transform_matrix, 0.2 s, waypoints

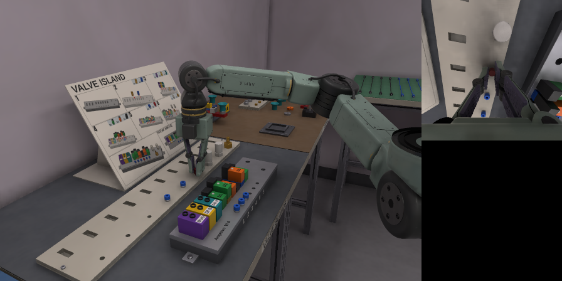R 723 -119 37, 0 0 -100, -98 -17 0, 11. Base. Camera 333 535 425, 43 -82 -38, -89 -46 -2
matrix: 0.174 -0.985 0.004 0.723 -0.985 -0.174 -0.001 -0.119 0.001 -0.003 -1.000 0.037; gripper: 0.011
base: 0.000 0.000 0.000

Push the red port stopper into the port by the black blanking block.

matrix: 0.175 -0.985 0.001 0.716 -0.985 -0.175 -0.001 -0.116 0.001 -0.001 -1.000 0.064; gripper: 0.000
